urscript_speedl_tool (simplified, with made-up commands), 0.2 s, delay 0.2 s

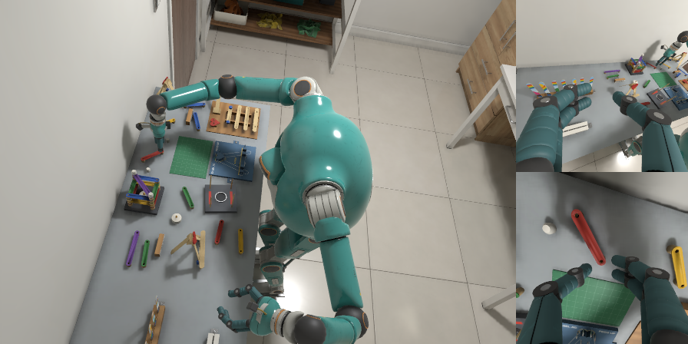R -214 1363 1054, 0 100 0, -21 0 98, 28, tips 0 -23 145, 12 22 147, -12 22 147. L 72 1050 324, -73 54 41, 39 -15 91, 30, tips 0 24 146, 12 -23 147, -12 -23 147. Base. Camera 1421, 11 81 57, 99 -14 0

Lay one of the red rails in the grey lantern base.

right: speedl(in_tool([-0.009, -0.009, 0.047, 0.00, 0.00, 0.00]), a=5)
right: rq_move(216)
right: set_thumb([0.000, 0.009, -0.005])
right: set_index([0.000, -0.003, -0.005])
right: set_middle([0.000, -0.003, -0.005])
left: speedl(in_tool([0.000, 0.000, 0.000, 0.00, 0.00, 0.00]), a=5)
left: rq_move(195)
left: set_thumb([0.000, 0.000, 0.000])
left: set_index([0.000, 0.000, 0.000])
left: set_middle([0.000, 0.000, 0.000])
set_base([0.000, 0.000, 0.00])
